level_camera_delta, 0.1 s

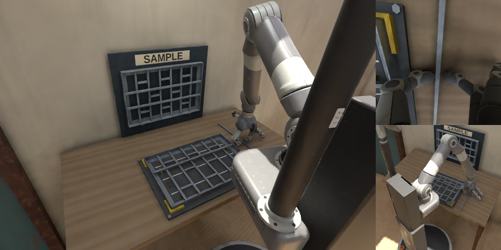R 332 675 913, 5 100 2, 86 -6 51, 18, tips 0 -22 158, 30 124 158, 0 20 160, -30 125 157. Base. Camera 680, 2 53 85, 100 -3 0

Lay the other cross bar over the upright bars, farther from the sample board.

R500503500500500500499t500500500i500501499m500500500r500500500 B500500500
